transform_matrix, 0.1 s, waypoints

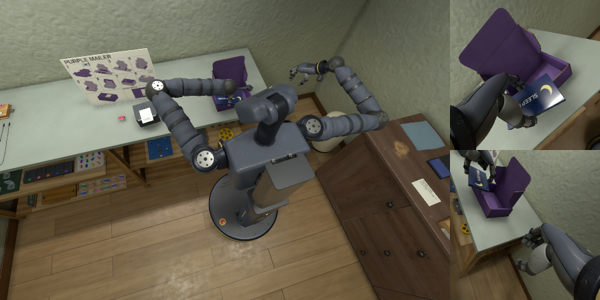R 421 -396 972, 14 10 -99, 81 56 17, 37, tips 15 21 124, 21 73 126, 4 73 125, -13 73 121, -28 75 109. L 465 -19 916, 0 0 -100, -96 28 0, 69, tips 15 -5 124, 24 -89 126, 6 -90 125, -10 -43 56, -22 -42 51. Base. Camera -246 264 1810, 41 -16 -90, -32 -95 2
right matrix: -0.569 0.811 0.135 0.421 0.822 0.560 0.099 -0.396 0.004 0.168 -0.986 0.972; gripper: 0.037; thumb: 0.015 0.021 0.124; index: 0.021 0.073 0.126; middle: 0.004 0.073 0.125; ring: -0.013 0.073 0.121; little: -0.028 0.075 0.109
left matrix: -0.276 -0.961 -0.001 0.465 -0.961 0.276 0.002 -0.019 -0.001 0.001 -1.000 0.916; gripper: 0.069; thumb: 0.015 -0.005 0.124; index: 0.024 -0.089 0.126; middle: 0.006 -0.090 0.125; ring: -0.010 -0.043 0.056; little: -0.022 -0.042 0.051
base: 0.000 0.000 0.000

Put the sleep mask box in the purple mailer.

right matrix: -0.569 0.812 0.131 0.421 0.822 0.560 0.100 -0.396 0.008 0.165 -0.986 0.972
left matrix: -0.022 -1.000 0.001 0.523 -1.000 0.022 -0.004 -0.059 0.004 -0.002 -1.000 0.902; gripper: 0.055; thumb: 0.016 -0.021 0.124; index: 0.023 -0.080 0.126; middle: 0.006 -0.081 0.124; little: -0.021 -0.041 0.052
base: 0.000 0.000 -0.001
